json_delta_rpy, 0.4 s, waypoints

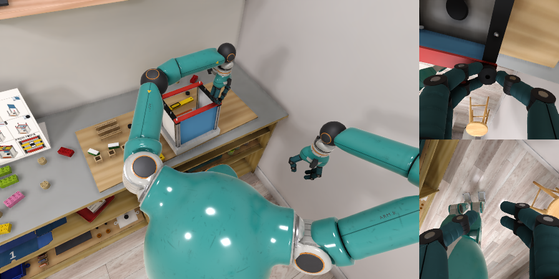R 298 -242 265, 3 1 -100, -6 -100 -1, 31, tips 0 -25 145, 12 23 147, -12 23 147. L 551 155 262, -1 0 -100, 90 -43 -1, 15, tips 0 17 144, 12 -16 146, -12 -15 146. Base. Camera -240 -3 1001, 59 13 -79, 32 -94 8

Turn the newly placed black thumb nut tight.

{"right": {"position": {"x": 0.0, "y": -0.2, "z": -0.2}, "rotation": {"roll": -0.1, "pitch": 0.5, "yaw": 0.0}, "thumb": {"thumb_x": 0.0, "thumb_y": 0.7, "thumb_z": 0.0}, "index": {"index_x": 0.0, "index_y": -0.5, "index_z": -0.4}, "middle": {"middle_x": 0.0, "middle_y": -0.5, "middle_z": -0.7}}, "left": {"position": {"x": -1.4, "y": -0.9, "z": 0.8}, "rotation": {"roll": -0.1, "pitch": -0.4, "yaw": -52.0}, "grip": 0.01, "thumb": {"thumb_x": 0.0, "thumb_y": -16.6, "thumb_z": -7.1}, "index": {"index_x": 0.0, "index_y": 13.2, "index_z": -5.4}, "middle": {"middle_x": 0.0, "middle_y": 12.9, "middle_z": -4.9}}, "base": {"forward": 0.7, "left": 0.3, "turn_left": 0.0}}
